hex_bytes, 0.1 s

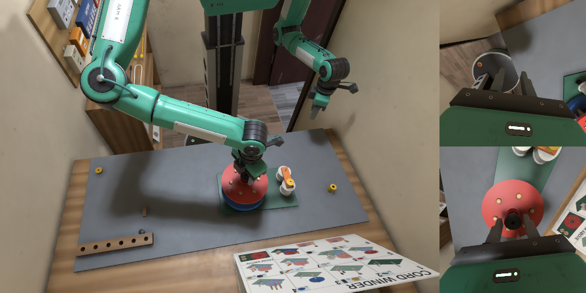R 87 704 358, 0 100 0, 56 0 -83, 46. L 376 719 644, 0 100 0, -37 0 -93, 35. Base. Camera 851, 0 83 56, 100 0 0

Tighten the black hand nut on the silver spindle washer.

8008008007FF80255A948800800800800800800AE2800800800
